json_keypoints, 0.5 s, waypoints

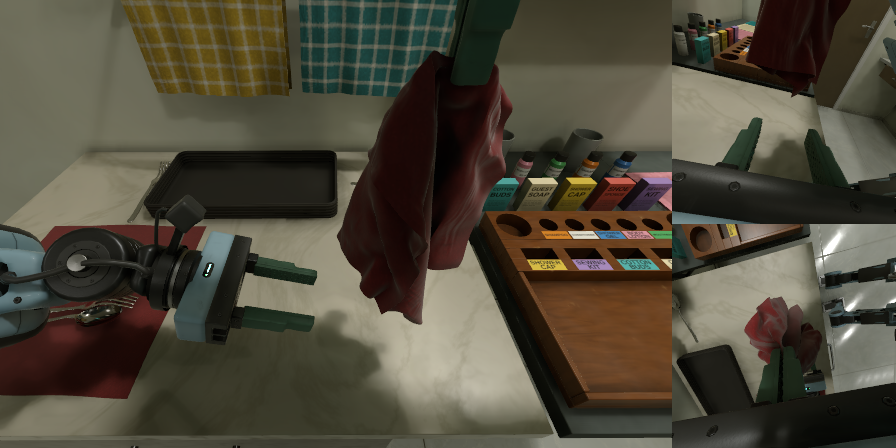R 419 -80 1155, -1 -2 -100, -100 1 1, 2. L 403 37 909, 0 -96 -29, -100 0 1, 50. Base. Head 0 45. Camera 227 0 1207, 71 0 -71, 0 -100 0
{"right": {"points": [420.0, -78.0, 1274.9, 430.3, -80.4, 1154.9, 408.3, -80.3, 1155.0]}, "left": {"points": [403.8, 152.1, 943.9, 368.4, 37.4, 909.1, 438.0, 37.3, 908.5]}, "base": [0.0, 0.0, 0.000], "head": [0.001, 0.784]}

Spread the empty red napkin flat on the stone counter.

{"right": {"points": [420.6, -77.7, 1285.7, 430.6, -80.3, 1165.6, 409.0, -80.2, 1165.8]}, "left": {"points": [396.0, 100.5, 932.2, 361.0, -14.6, 898.6, 430.6, -14.6, 898.0]}, "base": [0.4, 0.0, 0.000]}
